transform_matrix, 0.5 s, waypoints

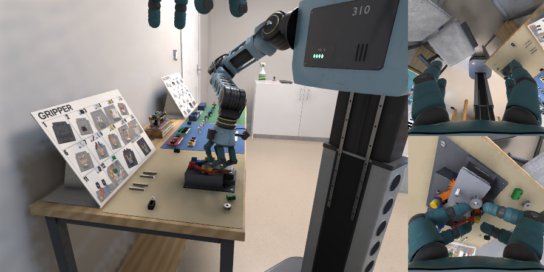R 326 -211 60, 20 -3 -98, 14 99 0, 18, tips 19 -17 109, 19 17 109, -19 15 107, -19 -15 107. L 563 87 448, 0 0 -100, 0 -100 0, 112, tips 19 66 131, 19 -66 131, -19 -66 131, -19 66 131. Base. Camera 695 350 401, -47 -82 -33, -87 50 0
right matrix: -0.970 0.135 0.203 0.326 0.133 0.991 -0.026 -0.211 -0.205 0.001 -0.979 0.060; gripper: 0.018; thumb: 0.019 -0.017 0.109; index: 0.019 0.017 0.109; middle: -0.019 0.015 0.107; ring: -0.019 -0.015 0.107
left matrix: 1.000 0.001 -0.003 0.563 0.001 -1.000 0.001 0.087 -0.003 -0.001 -1.000 0.448; gripper: 0.112; thumb: 0.019 0.066 0.131; index: 0.019 -0.066 0.131; middle: -0.019 -0.066 0.131; ring: -0.019 0.066 0.131
base: 0.000 0.000 0.000

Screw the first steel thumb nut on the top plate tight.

right matrix: -0.906 -0.380 0.188 0.324 -0.372 0.925 0.079 -0.200 -0.204 0.002 -0.979 0.061; index: 0.019 0.018 0.109; middle: -0.019 0.016 0.108; ring: -0.019 -0.017 0.108
